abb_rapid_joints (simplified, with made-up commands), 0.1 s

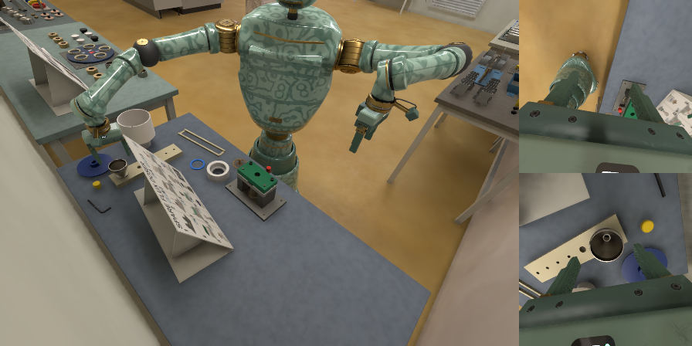R joints 90 56 -97 53 123 -91 -21, 544 -530 127, -1 1 -100, 70 -71 -1, 86. L joints 133 60 -113 113 -108 110 -107, 435 300 328, 0 0 -100, 86 -51 0, 81. Torso joints 306. Base. Camera 1089 104 792, -68 -11 -73, -23 97 7
T_ROB_R: MoveAbsJ [90.1,56.1,-97.1,52.6,122.7,-91.4,-21.3], v10, fine, tool0;
T_ROB_R: g_MoveTo 85.7;
T_ROB_L: MoveAbsJ [132.8,60.4,-113.2,113.1,-107.9,110.2,-107.3], v10, fine, tool0;
T_ROB_L: g_MoveTo 81.4;
Set_torso [306.0];
Set_base [0.0,0.0,0.0];

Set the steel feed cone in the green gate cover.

T_ROB_R: MoveAbsJ [88.3,55.5,-96.8,51.6,121.4,-89.0,-22.8], v150, fine, tool0;
